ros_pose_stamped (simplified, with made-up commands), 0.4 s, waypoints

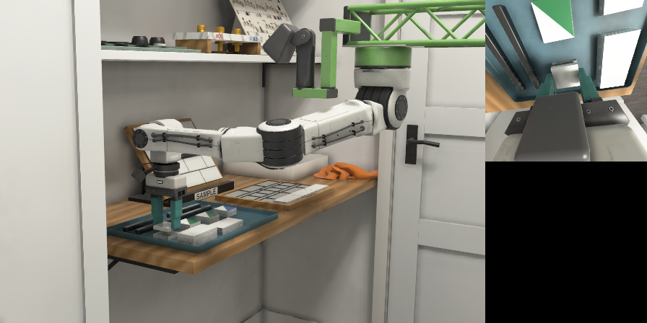R 737 367 42, 0 0 -100, -100 -7 0, 48. Base. Camera -282 1457 438, 58 -80 -16, -81 -58 1
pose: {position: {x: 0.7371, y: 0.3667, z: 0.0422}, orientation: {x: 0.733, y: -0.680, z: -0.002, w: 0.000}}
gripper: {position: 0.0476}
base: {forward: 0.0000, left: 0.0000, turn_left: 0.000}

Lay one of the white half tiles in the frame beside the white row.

pose: {position: {x: 0.7374, y: 0.2950, z: 0.0759}, orientation: {x: 0.788, y: -0.616, z: 0.006, w: 0.001}}
gripper: {position: 0.0376}
base: {forward: 0.0000, left: -0.0001, turn_left: 0.000}
